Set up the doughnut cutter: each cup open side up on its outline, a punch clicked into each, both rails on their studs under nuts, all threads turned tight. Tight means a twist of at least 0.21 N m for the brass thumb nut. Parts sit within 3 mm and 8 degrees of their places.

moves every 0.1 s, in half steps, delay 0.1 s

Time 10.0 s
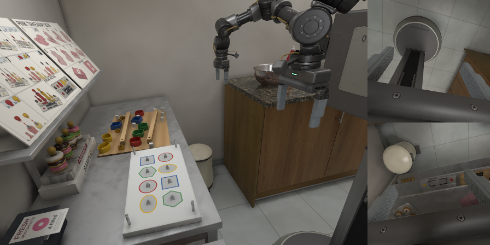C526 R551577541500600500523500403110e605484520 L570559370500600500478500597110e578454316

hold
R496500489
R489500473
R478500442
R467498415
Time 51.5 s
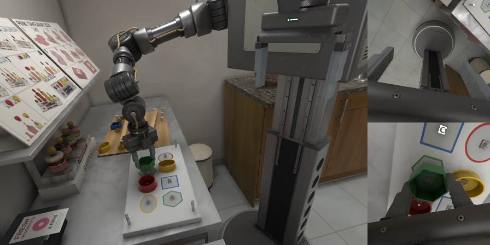C526 R455609398500600500577500564054e443513450 L546529338500600500439500579110e576422296

R500522500
R500530500
R501530498
R501524498
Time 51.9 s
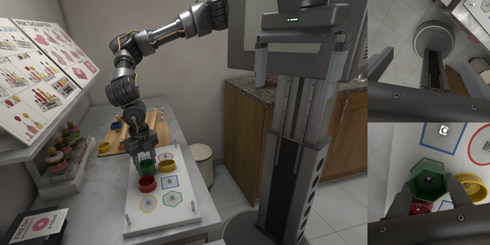C526 R455613398500600500576500565054e444515450 L546529338500600500439500579110e576422296

R500518500
R500508500
hold
hold
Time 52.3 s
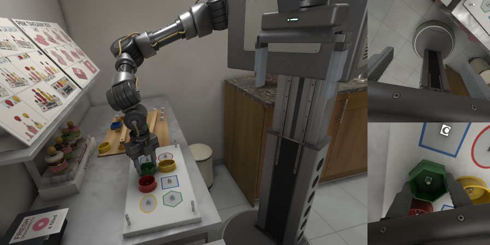C526 R456616398500600500576500565054e444517449 L546529338500600500439500579110e576422296

R501502498500500500510
R501502498500500500506
hold
hold
R499496502
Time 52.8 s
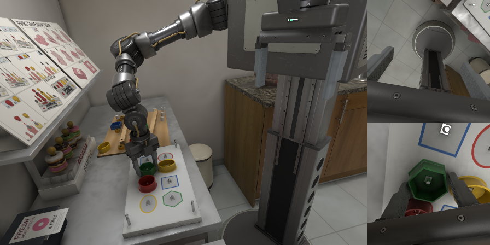C526 R456617398500600500576500565060e444517449 L546529338500600500439500579110e576422296

R499488502
R500476500
R500460500
R499450504
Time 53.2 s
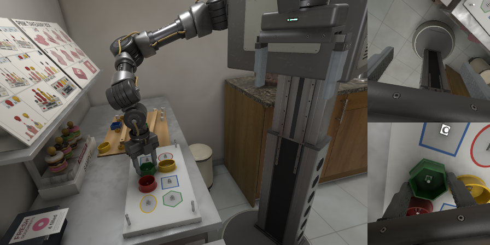C526 R456615398500600500576500565060e444516450 L546529338500600500439500579110e576422296

R494456526500494500500
R488470555500490500507
R481486588500484500500
R475494610500482500500
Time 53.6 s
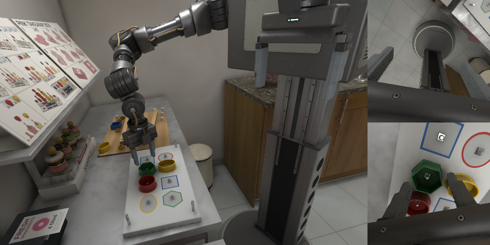C526 R454607402500600500574500567064e443511455 L546529338500600500439500579110e576422296

R472498623500478500500e510476618
R474500624500478500500e517474616
R472500623500478500500
R474500622500478500500
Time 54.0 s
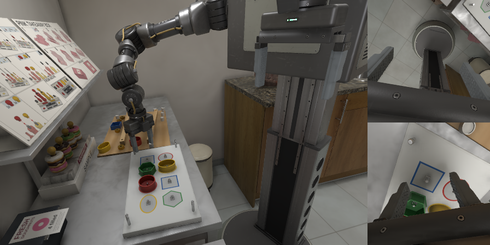C526 R449606424500600500564500577067e444507477 L546529338500600500439500579110e576423296

R472500623500478500500
R472500623500478500500
R474500622500478500500
R472500623502478501500
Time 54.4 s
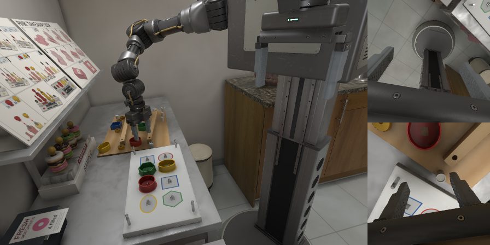C526 R444606447500600500553500585067e451503498 L546529338500600500439500579110e576423296

R472498623502478501500
R472498620500478500500
R472500620500478500500
R473504619500478500500
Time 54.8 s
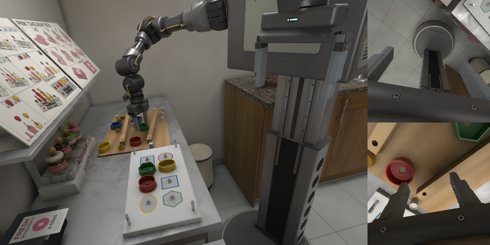C526 R439606471500600500540500592067e461499514 L546529338500600500439500579110e576423296

R475516607502482501500
R481528588500484500500
R488536555
R494532526
